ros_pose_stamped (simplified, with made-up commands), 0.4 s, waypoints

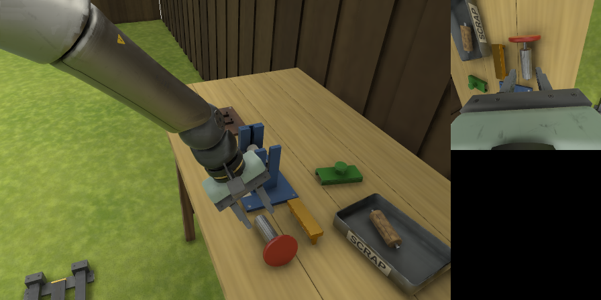R 649 -25 65, 41 -19 -89, -91 -8 -40, 41. Base. Camera 453 -414 544, 26 76 -60, 95 -33 -1
pose: {position: {x: 0.6494, y: -0.0248, z: 0.0653}, orientation: {x: -0.702, y: 0.673, z: -0.220, w: 0.075}}
gripper: {position: 0.0413}
base: {forward: 0.0000, left: 0.0000, turn_left: 0.000}

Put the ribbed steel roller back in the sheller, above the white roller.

pose: {position: {x: 0.6660, y: -0.0331, z: 0.0257}, orientation: {x: -0.696, y: 0.680, z: -0.220, w: 0.073}}
base: {forward: 0.0000, left: 0.0001, turn_left: 0.000}
